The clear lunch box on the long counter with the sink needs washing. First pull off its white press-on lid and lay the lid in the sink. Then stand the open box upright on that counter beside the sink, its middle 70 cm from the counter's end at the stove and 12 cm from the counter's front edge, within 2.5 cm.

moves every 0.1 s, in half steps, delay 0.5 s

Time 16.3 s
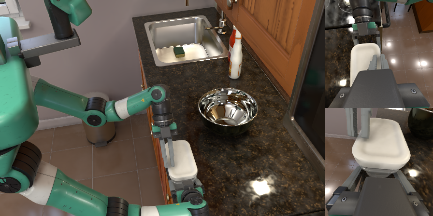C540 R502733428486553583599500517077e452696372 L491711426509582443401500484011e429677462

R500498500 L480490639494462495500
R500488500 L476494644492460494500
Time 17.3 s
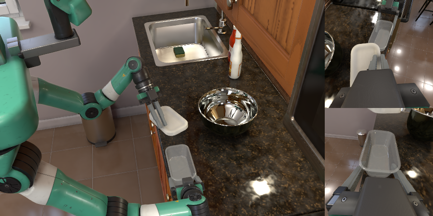C540 R502729430486554583599500516077e452696373 L486704470538575446417502444011e417687483

R496428633503514499500 L458496629494460495500
R498430634504514500500 L458498620495464496500
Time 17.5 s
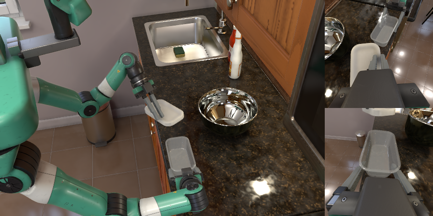C540 R502725437488554583599500514077e451696376 L483703482545574450424502435011e413689488

R500432631503516499500 L463498606495468496500
R503438628502516501500 L473498576497478496500
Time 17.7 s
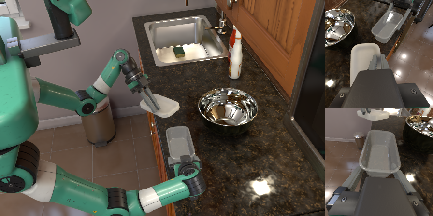C540 R502720447490554584599500512077e451696380 L480703493552572454432502426011e408690492

R510444622500516500500
R514452615500516500500 L494498517500494500500
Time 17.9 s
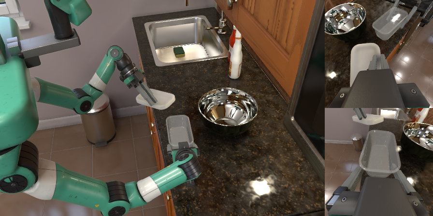C540 R502715458493554584600500508077e451695384 L477703504558570459441501419011e404691496

R516460601501516498500
R513474570501512498500
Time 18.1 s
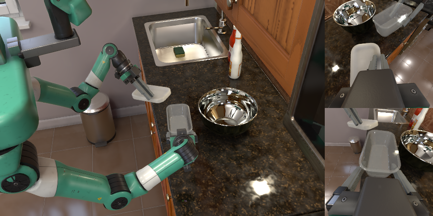C540 R502709468497553585600500504077e452693390 L473703513562569463449500414011e401692499

R508486539
L501500498
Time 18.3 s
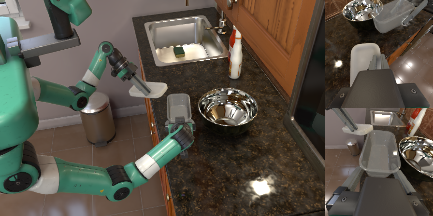C540 R502705478500553585600500500077e452690395 L471703519565568467454500411011e398692502

hold
hold
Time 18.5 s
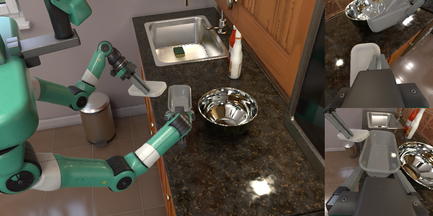C540 R503701487504554584600500496077e453686401 L471703520566568468456500410011e397692502

hold
hold
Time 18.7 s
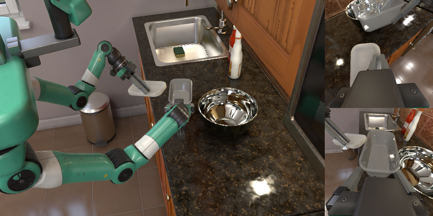C540 R504699493507553584600500492077e454683405 L471703521566568468456500410011e397692502

B499503498
B498507494
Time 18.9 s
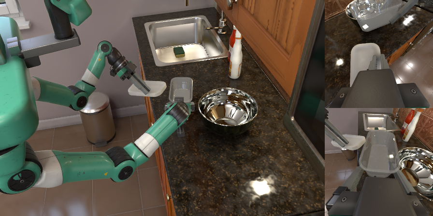C540 R504699494508553584600499492077e454682407 L471703520566568468456500410011e397692502

B496513489
B494519484
B492524480
B491529476
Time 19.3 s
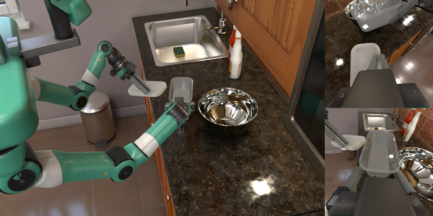C540 R504699494508553584600499492077e454682407 L471703520566568468456500410011e397692502

B490534472
B489539468
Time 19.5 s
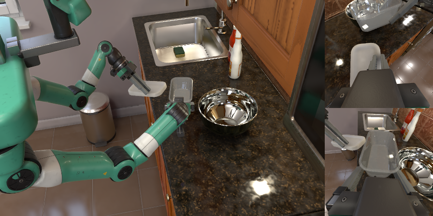C540 R504699494508553584600499491077e453682407 L471703520565568467455500411011e397692503

B488544464
B486548460
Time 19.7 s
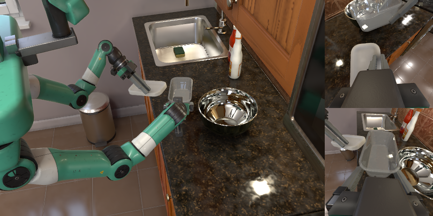C540 R503699494510553584599499489077e450682409 L470703521565568466453500412011e397692506

B485552457
B484556454
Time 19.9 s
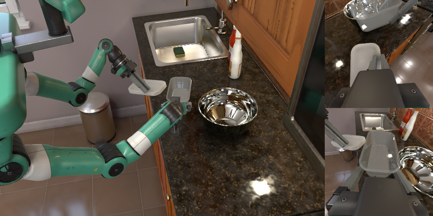C540 R502699495513553584599499485077e446682411 L470703523563568464450500413011e396692510

B484560451
B483563448
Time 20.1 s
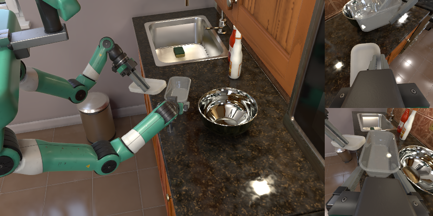C540 R500699496517553583598499481077e440682415 L469703526562568461446500416011e395692516

B483565446
B482567444
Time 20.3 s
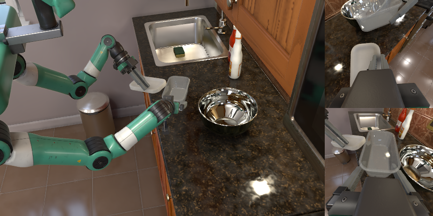C540 R498699497522553582597499475077e433682419 L469703528559568457442500419011e394692523

B482570442
B481572441
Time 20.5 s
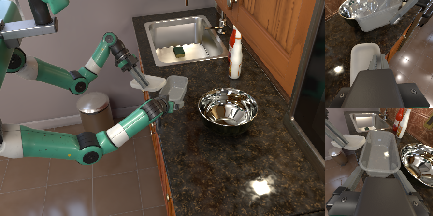C540 R495699498527553580595499469077e425682425 L468703532556568453436500423011e393692532

B481573440
B481573440
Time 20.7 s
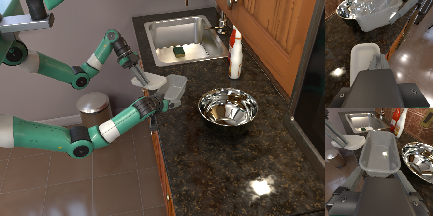C540 R492699501533553578592499461077e417682433 L468703536552568449430500428011e393692541

B481573440
B480573440
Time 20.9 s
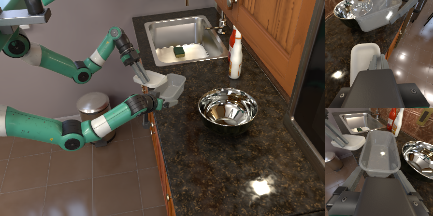C540 R489699503539553575589499454077e409682442 L468703540548568445425500434011e394692552

B480573440
B481572440
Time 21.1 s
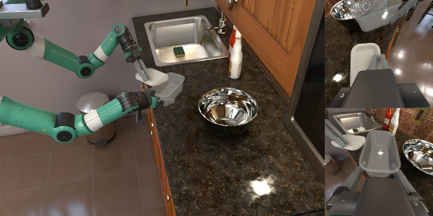C540 R487699505546553571584499446077e401682452 L469703544543568441419500441011e396692562

B482570442
B482568443
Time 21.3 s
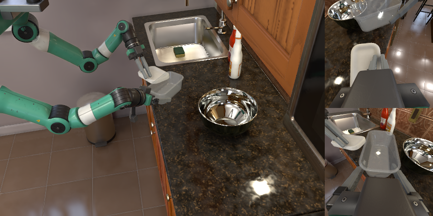C540 R484699508552553567579499439077e394682462 L470703549537568437414500448011e399692573

B482566445
B483564447
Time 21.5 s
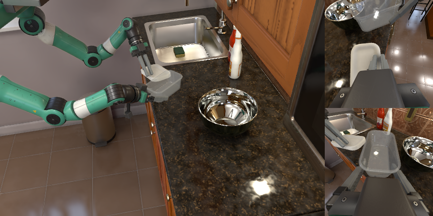C540 R482699512558553562573499432077e388682474 L471703553532568434410500456011e403692584

B483561450
B484558453
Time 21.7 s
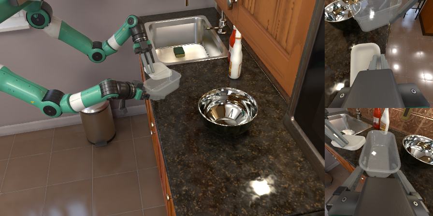C540 R480699515563553556567499426077e383682486 L473703557526568432407500464011e407692594

B485554456
B486550459
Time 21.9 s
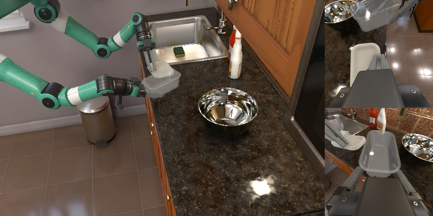C540 R478699518568553551561499420077e380682497 L475703561520568430404500473011e413692603

B487545462
B488541466
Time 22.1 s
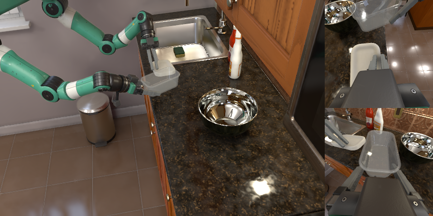C540 R477699522571553545554499416077e377682508 L477703564514568428402500480011e419692611

B489536470
B491531474
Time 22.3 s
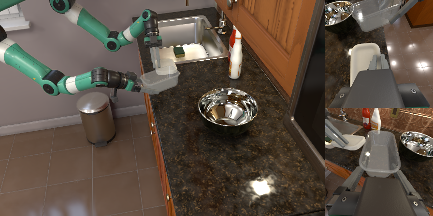C540 R476699525574553540548499412077e375682519 L480703567509568428401500487011e424692619

B492526478
B494521482
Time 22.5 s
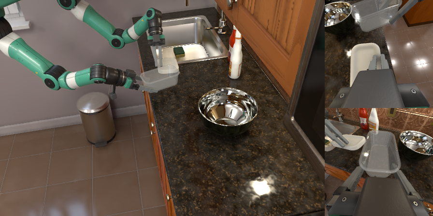C540 R476699528577553535542499409077e375682528 L482703570505568427400500493011e430692624

B495516487
B497510492
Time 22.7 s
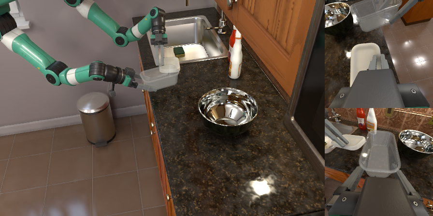C540 R475699530578553531538499407077e375682535 L483703572501568427400500499011e434692629

B498504496
hold
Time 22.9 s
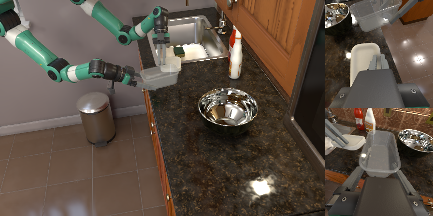C540 R475699532580553528534499406077e375682541 L485703573498568427400500503011e438692632

hold
hold
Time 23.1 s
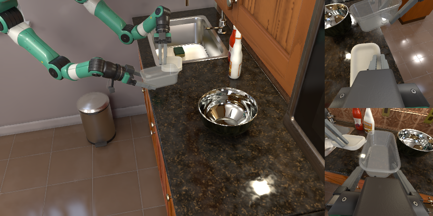C540 R475699533580553526531499405077e375682545 L486703574496568427400500505011e441692634

hold
R500508500e500508500 L500508500e500508500
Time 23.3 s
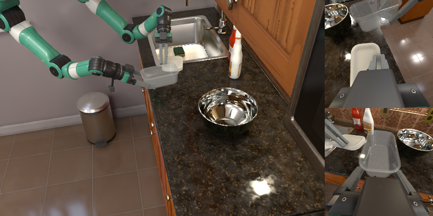C540 R475699534581553525530499405077e375682547 L487703575495568427400500507011e442692635

R500522500e500524500 L500522500e500524500
R500540500e500540500 L500540500e500540500
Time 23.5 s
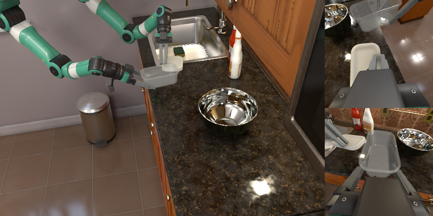C540 R475699533581554525530499404077e375682547 L486703574495568427400500507011e442692635

R500550500e500552500 L500550500e500550500
R500548500e500550500 L500548500e500550500
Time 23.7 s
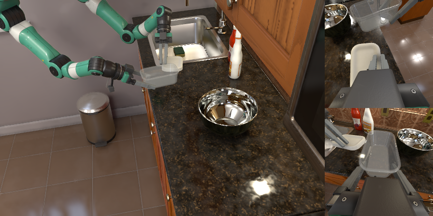C540 R475699533581553525530499405077e375682547 L486703574495568427400500507011e442692635

R500534500e500538500 L500534500e500536500
hold
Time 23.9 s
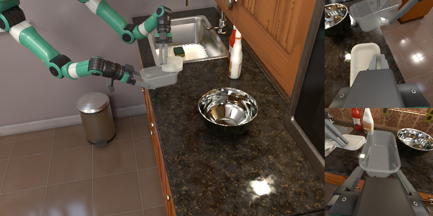C540 R475699533581553525530499405077e375682547 L486703574495568427400500507011e442692635

hold
hold
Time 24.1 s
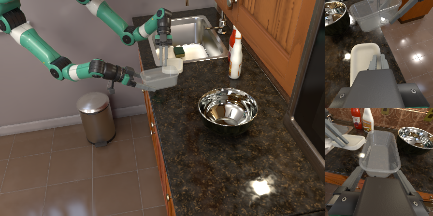C540 R475703533581554525530499405077e375684547 L486707574495568427400500507011e442694635

hold
L516504536498494499500
